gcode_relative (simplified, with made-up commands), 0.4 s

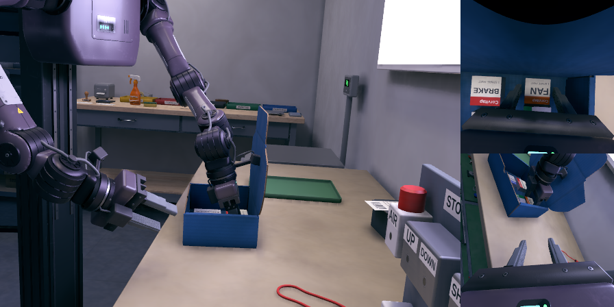R 503 -290 109, 48 76 -45, 67 2 74, 44. L 553 -39 23, 31 16 -94, 45 -89 0, 64. Base. Camera 975 -979 408, -43 88 -20, 89 45 6

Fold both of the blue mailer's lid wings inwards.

T2 G91 G1 X-5.9 Y-2.0 Z43.9 A4.2 B-5.9 C-12.6 S64.1
